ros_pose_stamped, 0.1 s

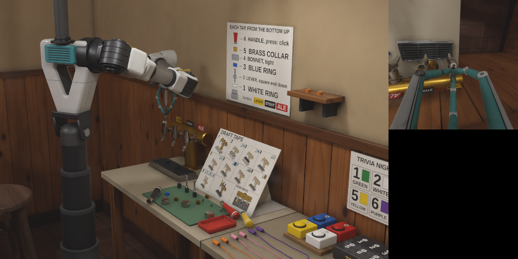R 697 -40 292, 18 16 -97, 86 46 23, 3, tips 0 -9 199, 6 4 200, -6 4 199. Base. Camera -1596 -1309 882, 87 42 -25, 43 -90 0
pose: {position: {x: 0.6972, y: -0.0405, z: 0.2919}, orientation: {x: 0.509, y: 0.852, z: 0.116, w: 0.035}}
gripper: {position: 0.0031}
thumb: {thumb_x: 0.0000, thumb_y: -0.0093, thumb_z: 0.1988}
index: {index_x: 0.0059, index_y: 0.0040, index_z: 0.1996}
middle: {middle_x: -0.0065, middle_y: 0.0036, middle_z: 0.1994}
base: {forward: 0.0000, left: 0.0000, turn_left: 0.000}

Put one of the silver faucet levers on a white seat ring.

pose: {position: {x: 0.6970, y: -0.0392, z: 0.2915}, orientation: {x: 0.508, y: 0.852, z: 0.120, w: 0.034}}
gripper: {position: 0.0000}
thumb: {thumb_x: 0.0000, thumb_y: -0.0021, thumb_z: 0.1963}
index: {index_x: -0.0056, index_y: -0.0022, index_z: 0.1947}
middle: {middle_x: 0.0053, middle_y: -0.0034, middle_z: 0.1945}
base: {forward: -0.0001, left: 0.0003, turn_left: 0.000}
